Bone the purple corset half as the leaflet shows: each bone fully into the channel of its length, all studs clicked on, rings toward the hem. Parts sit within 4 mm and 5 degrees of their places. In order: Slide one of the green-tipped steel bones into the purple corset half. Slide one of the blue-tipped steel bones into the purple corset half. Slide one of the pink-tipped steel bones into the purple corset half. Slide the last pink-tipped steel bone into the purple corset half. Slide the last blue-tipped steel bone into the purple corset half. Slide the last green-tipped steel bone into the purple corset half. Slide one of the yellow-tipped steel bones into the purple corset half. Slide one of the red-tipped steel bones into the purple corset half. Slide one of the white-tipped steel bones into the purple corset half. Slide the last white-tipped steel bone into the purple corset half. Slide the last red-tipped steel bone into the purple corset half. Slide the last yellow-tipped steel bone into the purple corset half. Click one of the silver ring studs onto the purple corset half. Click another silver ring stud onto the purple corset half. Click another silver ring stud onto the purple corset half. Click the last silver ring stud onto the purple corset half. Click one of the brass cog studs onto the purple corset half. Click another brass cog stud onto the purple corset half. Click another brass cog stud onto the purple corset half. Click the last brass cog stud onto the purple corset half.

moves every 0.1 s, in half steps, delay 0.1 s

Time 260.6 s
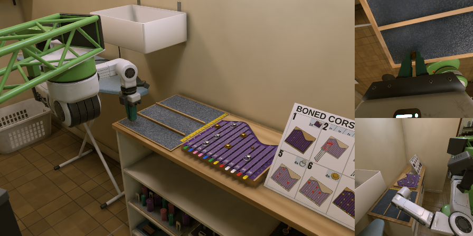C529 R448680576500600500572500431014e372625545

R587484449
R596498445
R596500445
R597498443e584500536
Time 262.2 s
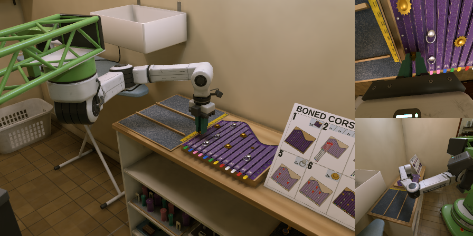C529 R524676531499600500572500431014e447625558

R595498444
R596500445
R596498445
R594498446
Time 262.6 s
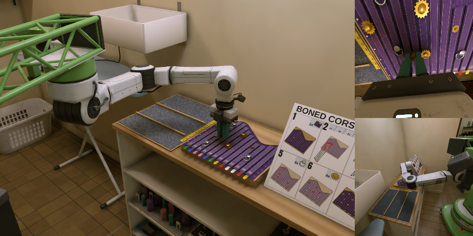C529 R544676519499600500572500431014e468623550

R589498450e581486443
R571498460
R550498473
R526500486
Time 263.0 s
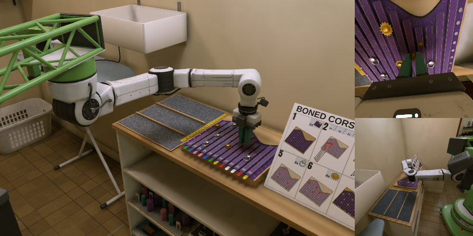C529 R562676509499600500572500431014e486621538

hold
R500498500
hold
R500498500500502500500
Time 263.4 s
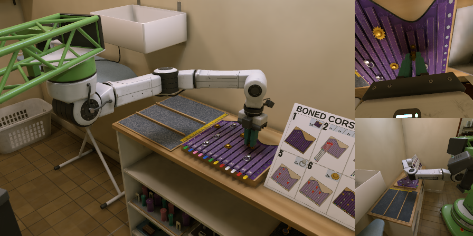C529 R566676507500600500572500431014e488621535

hold
hold
R510508511
R519516519
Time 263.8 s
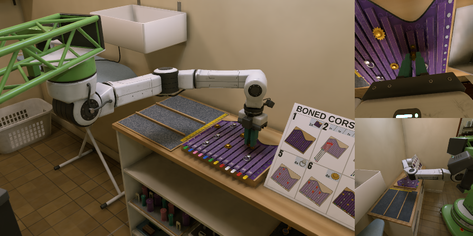C529 R566676507500600500572500430014e488621535

R518518516
R509516508
R502516504
R500514500
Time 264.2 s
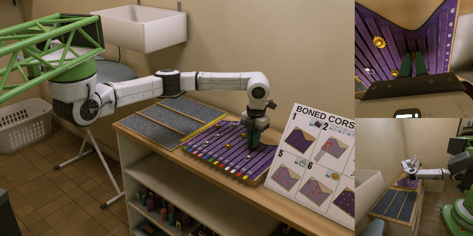C529 R569680510500600500572500430014e490622534

R500508500
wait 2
R500510500
R500516500
R500520500
R500524500
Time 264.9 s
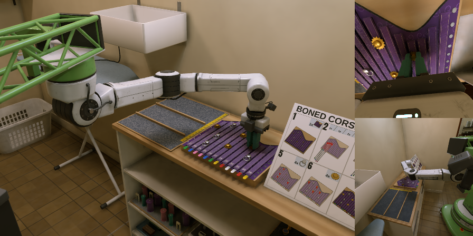C529 R569681510500600500572500430014e490623533

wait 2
R499514502
R499504502
R500498500
R500494500
hold
